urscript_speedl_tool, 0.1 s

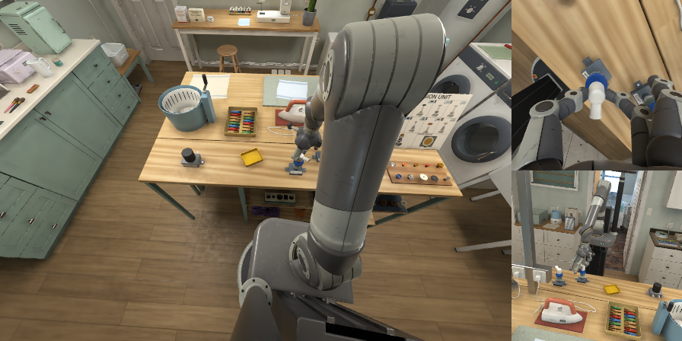R 218 679 477, 0 100 0, 67 0 74, 23, tips 0 -24 175, 30 96 176, 0 22 177, -30 94 177. Base. Camera 819, 0 87 50, 100 0 0

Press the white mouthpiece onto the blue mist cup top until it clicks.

speedl(in_tool([-0.005, -0.001, 0.026, 0.00, 0.00, 0.00]), a=5)
rq_move(242)
set_thumb([0.000, 0.000, 0.000])
set_index([0.000, 0.000, 0.000])
set_middle([0.000, 0.000, 0.000])
set_ring([0.000, 0.000, 0.000])
set_base([0.000, 0.000, 0.00])
